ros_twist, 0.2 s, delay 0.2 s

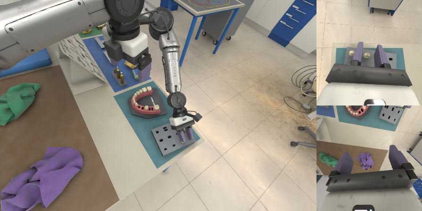R 519 39 400, 2 11 -99, 100 8 3, 94. L 752 152 85, 75 -33 -57, -39 -92 1, 31. Base. Camera 761 -172 676, -29 50 -82, 75 65 13

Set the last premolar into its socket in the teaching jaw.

right_twist: {linear: {x: 0.000, y: 0.000, z: 0.000}, angular: {x: 0.00, y: 0.00, z: 0.00}}
right_gripper: {position: 0.094}
left_twist: {linear: {x: 0.000, y: 0.000, z: -0.062}, angular: {x: 0.00, y: 0.00, z: 0.00}}
left_gripper: {position: 0.031}
cmd_vel: {linear: {x: 0.000, y: 0.000}, angular: {z: 0.00}}
